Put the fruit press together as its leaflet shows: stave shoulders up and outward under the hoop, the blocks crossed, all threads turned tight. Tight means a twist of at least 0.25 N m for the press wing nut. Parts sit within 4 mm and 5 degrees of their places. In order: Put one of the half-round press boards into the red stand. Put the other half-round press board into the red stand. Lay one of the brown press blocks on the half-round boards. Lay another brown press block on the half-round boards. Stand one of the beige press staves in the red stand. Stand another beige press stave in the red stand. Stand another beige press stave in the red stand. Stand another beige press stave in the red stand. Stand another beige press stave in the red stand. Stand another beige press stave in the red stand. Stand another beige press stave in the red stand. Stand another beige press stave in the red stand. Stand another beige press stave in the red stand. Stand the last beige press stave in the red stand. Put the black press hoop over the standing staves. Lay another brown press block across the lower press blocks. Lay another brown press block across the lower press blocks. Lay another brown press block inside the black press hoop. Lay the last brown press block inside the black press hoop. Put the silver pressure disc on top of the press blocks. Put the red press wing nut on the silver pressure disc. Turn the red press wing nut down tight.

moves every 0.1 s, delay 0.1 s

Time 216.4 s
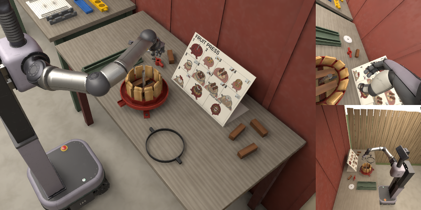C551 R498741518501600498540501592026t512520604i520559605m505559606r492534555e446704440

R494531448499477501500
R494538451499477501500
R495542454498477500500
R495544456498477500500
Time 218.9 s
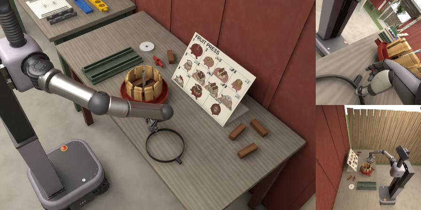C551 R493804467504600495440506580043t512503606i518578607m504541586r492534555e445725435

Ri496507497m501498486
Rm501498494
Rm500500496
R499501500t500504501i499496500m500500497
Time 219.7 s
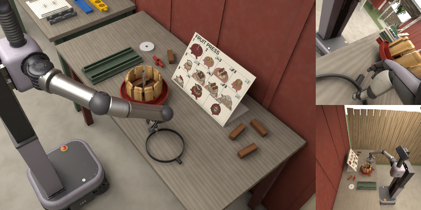C551 R493808466504600495440507580040t513502605i513573606m505537563r492534555e446726436

R500512500t500503500i500496500
Rt501514499i501485499m500500498r500500498
R499501500t500501500i500499500m500500499r499500500
Rt500512499i501487498m500500499r500500499
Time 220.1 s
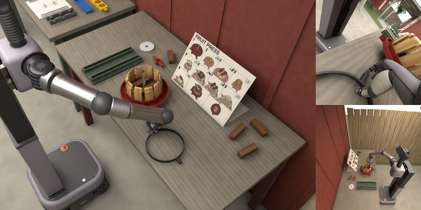C551 R494812466504600494440507580025t513513604i513564605m505537562r492534554e447729438

Rt499497500i499505500m500500501r500500501
Rt500503500i500496500
Rt500503500i500502500
Ri500501500
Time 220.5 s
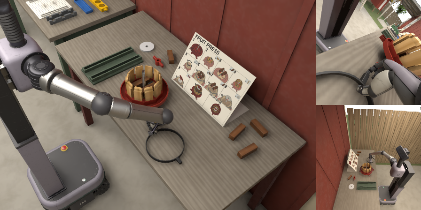C551 R494812466504600494440507580021t513515604i513562605m505537562r492534555e447729438

Rt500505500
Rt500504500
Rt500504499i500496500
Rt501516496i502484497m500500498r500500498
Rt503527490i504473491m500500497
Rt503530488i504471489r500500497
Rt503531487i503470488m500500497
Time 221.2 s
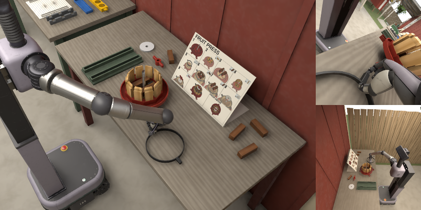C551 R494812466504600494440507580015t513521604i514560605m505537561r492534554e447729438

Rr500500498
Rm500500497r500500498
Rr500500498
hold
Rm500500498r500500498
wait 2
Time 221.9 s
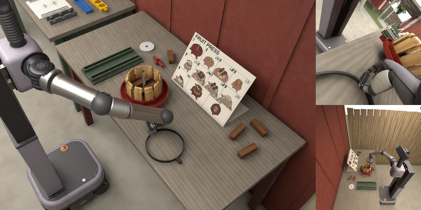C551 R494812466504600494441507580014t514522604i514560605m505537555r492534549e447729438

R499492500m500501498r500501499
R499483501
R499468501
R498456502
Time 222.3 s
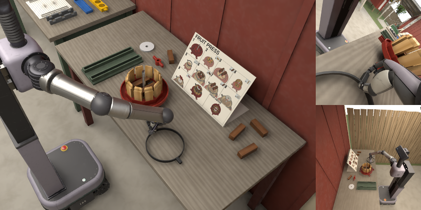C551 R494809466504600494441507580015t514521604i514560605m505538553r492535548e446728437

R497449506r500501499
R495445512
R493445521500500500500
R490447529
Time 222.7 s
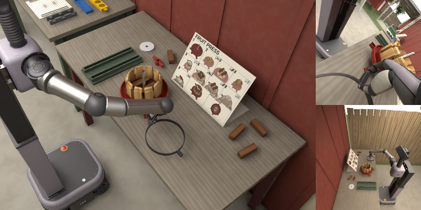C551 R492790470503600495440506580015t513521604i514559605m505538553r492536547e442721430

R487450536
R485453542500500500500
R483457546
R482460550
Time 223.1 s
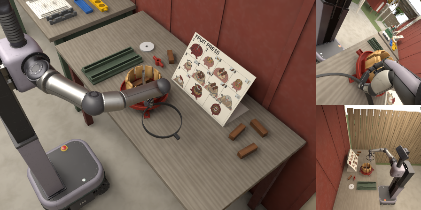C551 R489775481503600496440505580015t513521604i514559605m505538553r492536547e441718429

R482464552500500500500
R481467554e509489517
R481470555500500500500e510490520
R480472556
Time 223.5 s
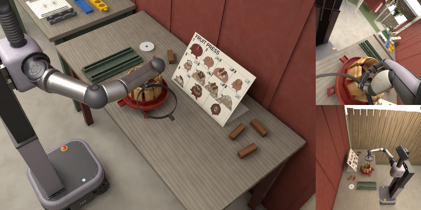C551 R482762502502600497441504580015t513521604i514559605m505538553r492536547e445713435

R479475557500500500500t505531487i503471489
R479478558
R479483558501500500500
R480487556
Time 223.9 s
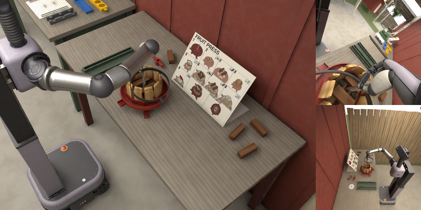C551 R476756519501600497440503580015t516520605i512559604m505538553r492536547e448709443

R482493550t500532487i505473490
R484500543
R487508532
R490513523
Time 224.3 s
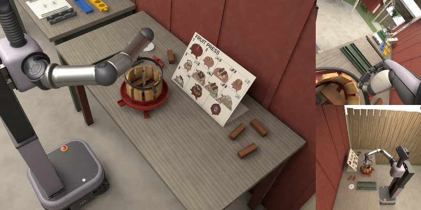C551 R470755538501600498440502580016t516520605i512559604m505538553r492536547e451705456

R494514513
R496513507t500533486i505473489
R498508502
hold
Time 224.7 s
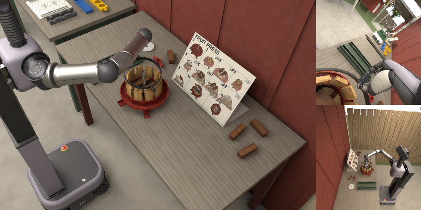C551 R469760541501600499441502580016t515520605i512558604m505538553r492536547e452706459

Rt500532487
hold
hold
R498499501
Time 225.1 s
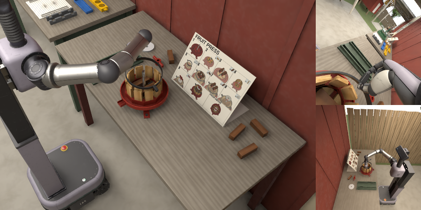C551 R469760541501600499440501580016t514520605i512558604m505538553r492536547e452707459

R498501501
R497503501498501500500
R497504500
R497505500
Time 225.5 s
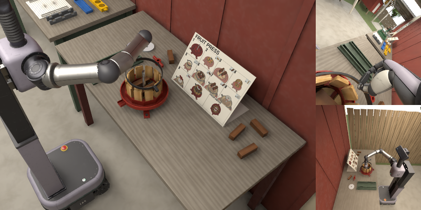C551 R468762541500600498441502581016t513519605i512558604m505538553r492536547e452707460

R498505501
R498505501e501506500
R498505501e501506500
R498505501e501506500
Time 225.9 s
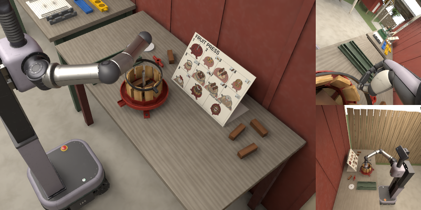C551 R468764542500600498441502581016t513519605i512558604m505538553r492536547e452708460

R498504501e501503502
R496503503e500501501
R495501504e500498503
R495501505e500498504
